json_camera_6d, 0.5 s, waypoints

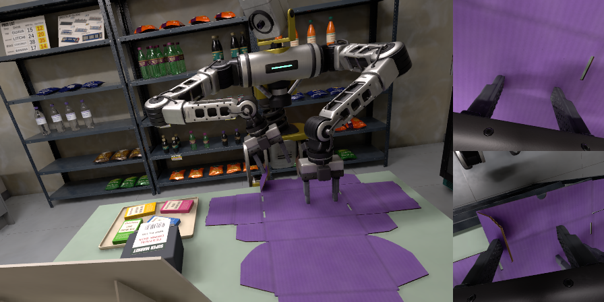R 159 42 881, 45 84 30, 89 -41 -21, 76. L 275 135 784, 14 93 34, 99 -11 -11, 66. Base. Camera 457, -15 -92 -35
{"right": {"position": [0.159, 0.042, 0.881], "rotation": [0.053, -0.364, 0.930, 0.889, -0.406, -0.210], "gripper": 0.076}, "left": {"position": [0.275, 0.135, 0.784], "rotation": [0.060, -0.356, 0.933, 0.988, -0.114, -0.107], "gripper": 0.066}, "base": [0.000, 0.000, 0.000]}

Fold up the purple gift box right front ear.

{"right": {"position": [0.191, 0.081, 0.892], "rotation": [0.052, -0.366, 0.929, 0.836, -0.493, -0.241], "gripper": 0.066}, "left": {"position": [0.278, 0.148, 0.790], "rotation": [0.055, -0.362, 0.931, 0.988, -0.114, -0.103], "gripper": 0.066}, "base": [0.000, 0.000, 0.000]}
